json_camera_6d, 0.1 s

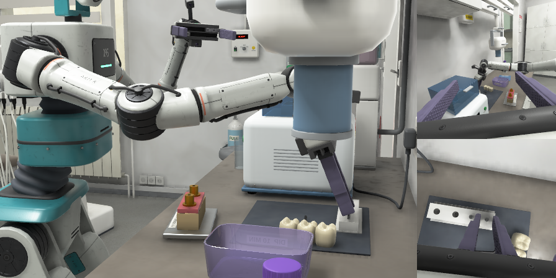R 267 128 1056, 37 93 7, -25 17 -95, 27. L 1 -290 1509, 28 23 -93, -96 -1 -29, 128. Base. Camera 1203, -1 -99 -17
{"right": {"position": [0.267, 0.128, 1.056], "rotation": [0.894, -0.337, -0.294, -0.248, 0.174, -0.953], "gripper": 0.027}, "left": {"position": [0.001, -0.290, 1.509], "rotation": [0.074, -0.973, -0.218, -0.958, -0.008, -0.286], "gripper": 0.128}, "base": [0.000, 0.000, 0.000]}

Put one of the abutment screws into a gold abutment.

{"right": {"position": [0.267, 0.128, 1.056], "rotation": [0.894, -0.338, -0.294, -0.248, 0.173, -0.953], "gripper": 0.000}, "left": {"position": [0.001, -0.290, 1.509], "rotation": [0.073, -0.973, -0.219, -0.958, -0.008, -0.286], "gripper": 0.128}, "base": [0.000, 0.000, 0.000]}
